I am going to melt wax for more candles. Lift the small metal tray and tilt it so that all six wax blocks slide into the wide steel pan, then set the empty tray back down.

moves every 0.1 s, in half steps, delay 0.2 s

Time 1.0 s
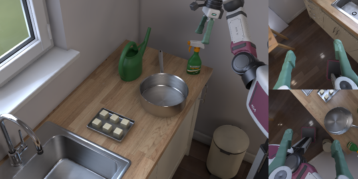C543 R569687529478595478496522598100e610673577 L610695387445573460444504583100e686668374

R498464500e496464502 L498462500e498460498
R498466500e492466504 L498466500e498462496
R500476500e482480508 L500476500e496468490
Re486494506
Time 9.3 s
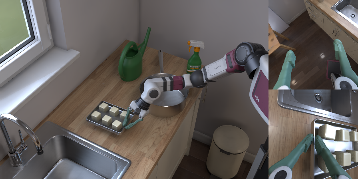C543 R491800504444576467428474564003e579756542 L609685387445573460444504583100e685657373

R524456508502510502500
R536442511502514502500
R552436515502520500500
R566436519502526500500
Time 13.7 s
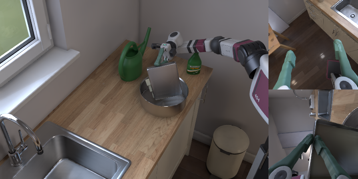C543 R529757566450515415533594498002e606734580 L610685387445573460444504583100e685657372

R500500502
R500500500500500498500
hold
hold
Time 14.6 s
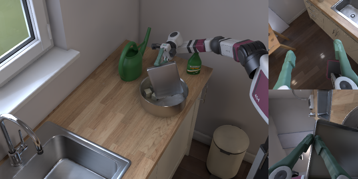C543 R529757565452519415534594502002e607733581 L609685387445573460444504583100e685657372

R511492446532484502500
R511492448532484502500
R511494450532484502500
R513496452532482500500
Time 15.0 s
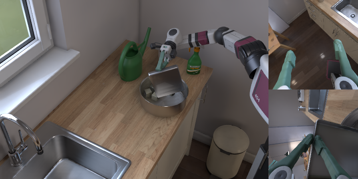C543 R531755551462541417531590531002e611720587 L610685387445573460444504583100e685657373

R513498454532482500500
R513498460532484502500
R513500464534484502500
R514502468534484502500
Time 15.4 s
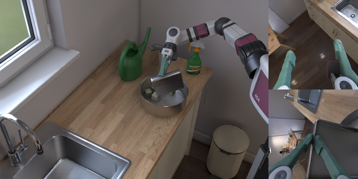C543 R534754542471559424525581553002e609712588 L610685387445573460444504583100e685657373

R512502472532484504500
R514506476532484504500
R514510480534486504500
R514512484534486506500
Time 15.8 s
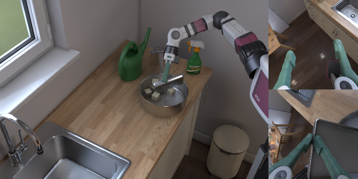C543 R536755534478576439516565575002e604704588 L610685387445573460444504583100e685657373

R516514484532484508500
R518516484532484512500
R516518482532486514500
R508520478530486516500
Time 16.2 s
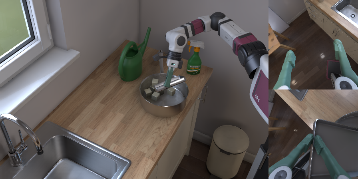C543 R540759529479589460502541591002e599707586 L610685387445573460444504583100e685657372

R496520476528486520500
R478516472524486522500
R462514471522486524500
R452512471522484526500
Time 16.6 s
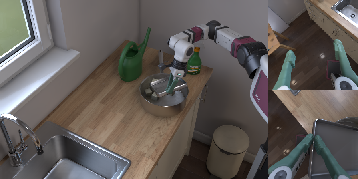C543 R540763524470593477487520597002e593722581 L610685387445573460444504583100e685657372

R446512471522484526500
R442512471520482526500
R438514471518480526500
R436518471518476524500
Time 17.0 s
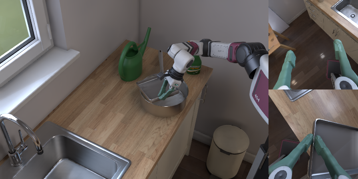C543 R530766519457589486475503597002e588736572 L609685387445573460444504583100e685657372

R434522473516474522500
R432530475512472520500
R430540477510468516500
R430552479506466514500
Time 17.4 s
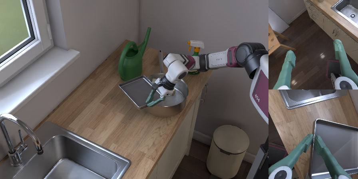C543 R514771511443581488457483589003e584750557 L610685387445573460444504583100e685657372

R434564481504466510500
R442576485502468506500
R450584489500472504500
R466590492498478500500
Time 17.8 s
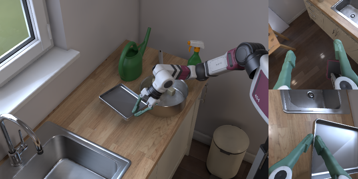C543 R499784506442577476437476574003e581754548 L610685387445573460444504583100e685657372

R480590496496484498500
R490576502496490498500
R496558506498494498500
R500542506500496500500
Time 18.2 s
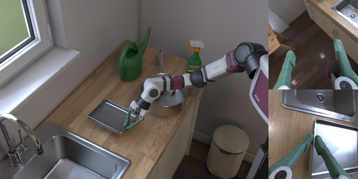C543 R492802503447577465426479564003e578756541 L609685387445573460444504583100e685657372

R502532504500498500500
R500520504
R500514502500500500500
hold
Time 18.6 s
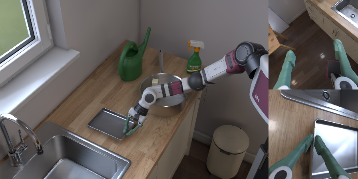C543 R492813504451578461423481561003e576756536 L610685387445573460444504583100e685657372

R502504502500500500500
hold
hold
R500500500500500502511
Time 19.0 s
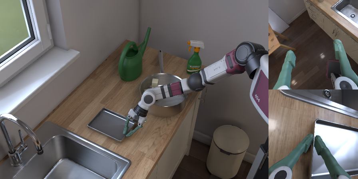C543 R492815504451578461422482560002e575755536 L610685387445573460444504583100e685657372

hold
hold
hold
hold
R500500500
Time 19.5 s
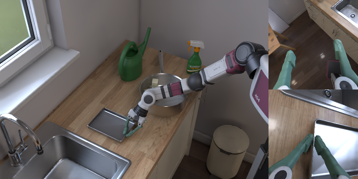C543 R492815504451578461422481560005e575755536 L610685387445573460444504583100e685657372

R500498502500500500513
R506482506
R514464510500500500539
R522448518
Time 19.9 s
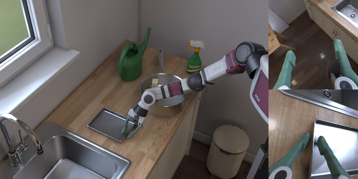C543 R492813504451578461422481560029e576756537 L610685387445573460444504583100e685657372

R528434524498500500540
R534424528498500500540
R538420529500500500540
R538422529500498500536
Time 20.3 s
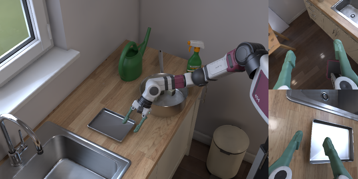C543 R498799509450578461423481561065e582755548 L610685387445573460444504583100e685657372

R534428528
R528440524
R522452518
R512474510
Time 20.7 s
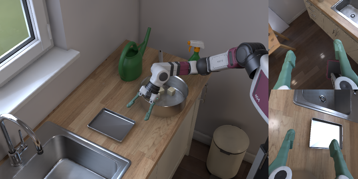C543 R506783515450578461423480560100e587749561 L610685387445573460444504583100e685657372

hold
hold
hold
hold
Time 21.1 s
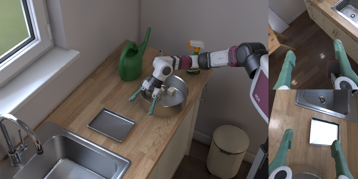C543 R508780517451578461422481560100e588746564 L610685387445573460444504583100e685657372

hold
hold
hold
hold
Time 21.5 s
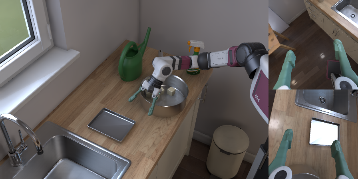C543 R507780516451578461422481560100e588746564 L610685387445573460444504583100e685657372

hold
hold
hold
hold
